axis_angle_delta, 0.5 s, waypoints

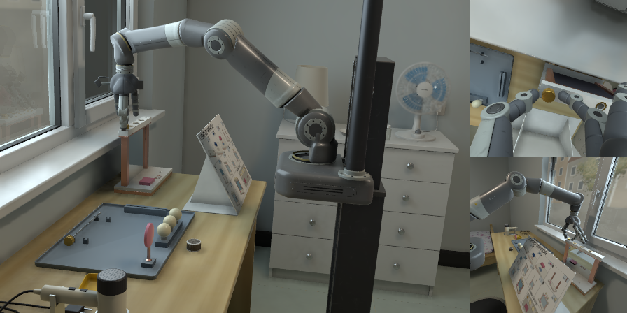R 726 -158 259, 0 0 -100, 24 -97 0, 36, tips 0 -31 176, 30 123 158, 0 29 178, -30 125 157. Base. Camera 86 1724 653, 12 -96 -25, -99 -14 5

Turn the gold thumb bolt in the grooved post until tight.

position: -0.1 0.0 0.0; rotation: 0.01 0.00 1.00 59.0; thumb: 0.0 0.0 0.0; index: 0.0 0.1 -0.1; middle: 0.0 -0.1 0.0; ring: 0.0 0.0 0.0
base: 0.0 0.0 0.1
